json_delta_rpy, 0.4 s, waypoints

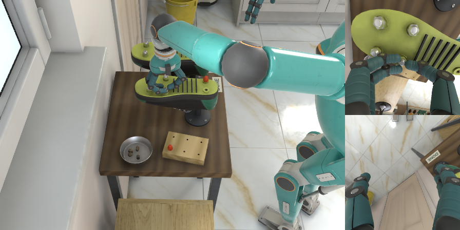R 420 -16 260, 0 0 -100, 0 100 0, 126, tips 0 -75 146, 12 74 147, -12 74 147. L 476 424 165, 0 0 -100, -59 -81 0, 5, tips 0 13 130, 12 -11 132, -12 -7 131. Base. Camera -38 994 971, 41 -48 -77, -76 -65 1

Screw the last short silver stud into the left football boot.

{"right": {"position": {"x": 0.2, "y": 0.3, "z": -0.4}, "rotation": {"roll": 0.0, "pitch": -0.1, "yaw": -0.1}}, "left": {"position": {"x": 1.4, "y": -0.2, "z": 0.0}, "rotation": {"roll": 0.1, "pitch": 0.0, "yaw": -0.1}, "grip": 0.07, "thumb": {"thumb_x": 0.0, "thumb_y": 2.7, "thumb_z": 0.0}, "index": {"index_x": 0.0, "index_y": -2.0, "index_z": 0.0}, "middle": {"middle_x": 0.0, "middle_y": -2.4, "middle_z": 0.0}}, "base": {"forward": -0.3, "left": -0.2, "turn_left": 0.0}}
